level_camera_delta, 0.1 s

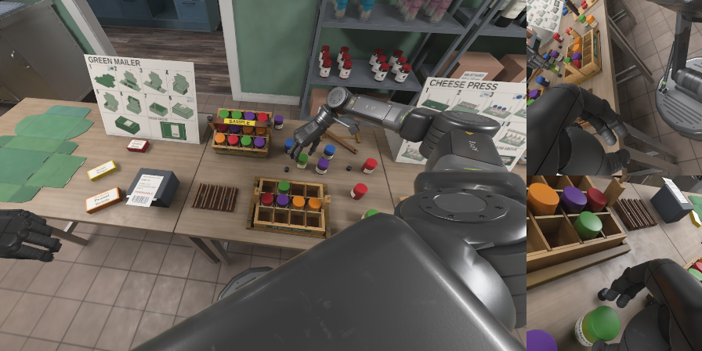R 151 573 477, -2 100 -1, -91 -3 -42, 47, tips 15 16 124, 24 77 126, 6 78 126, -10 40 66, -21 39 59. L -440 412 89, 0 100 0, -99 0 -13, 10, tips 15 -34 125, 24 -60 125, 6 -59 125, -10 -40 66, -21 -39 59. Base. Head -27 56. Camera 1459, 0 83 56, 100 0 0

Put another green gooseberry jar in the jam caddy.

R501511501500500500500t500501500r500500500l500500500 L500500500500500500499t500499500m500500500l500500500 B500500500
